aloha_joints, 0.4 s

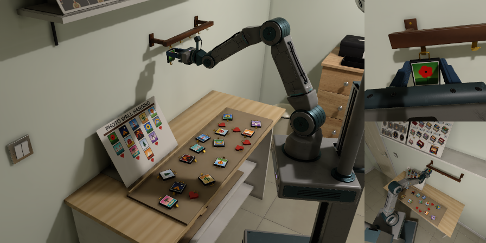R joints 35 25 4 102 -11 -37 7, 682 -359 490, 91 -42 -1, -42 -91 -1, 57. Torso joints 598. Base. Camera 388 1290 1061, 13 -85 -50, -99 -14 -1
[0.617, 0.443, 0.072, 1.783, -0.190, -0.645, 0.127, 0.52, 0.598, 0.000, 0.000, 0.000]

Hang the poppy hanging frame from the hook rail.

[0.617, 0.444, 0.071, 1.780, -0.193, -0.635, 0.124, 0.64, 0.598, 0.000, 0.000, 0.000]
